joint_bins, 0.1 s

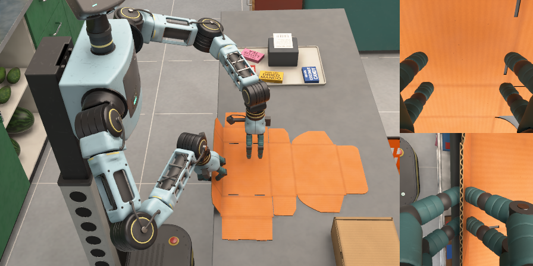R joints 21 48 -57 133 36 -75 66, 348 -75 915, 26 33 -91, 96 0 28, 0, tips 19 -8 128, 19 4 127, -19 5 127, -19 -8 128. L joints 71 22 -89 85 72 -82 -27, 478 51 916, 0 0 -100, 3 100 0, 77, tips 19 46 132, 19 -47 131, -19 -45 131, -19 46 131. Torso joints 786. Base. Camera 405 -1112 2070, -7 73 -68, 100 4 -5

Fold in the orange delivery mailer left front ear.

128 128 128 128 128 128 128 0 128 128 128 128 128 128 128 128 128 128 128 128 129 137 131 145 129 123 149 127 128 128 128 128 129 128 128 129 128 128 128 128 128 128 128 128
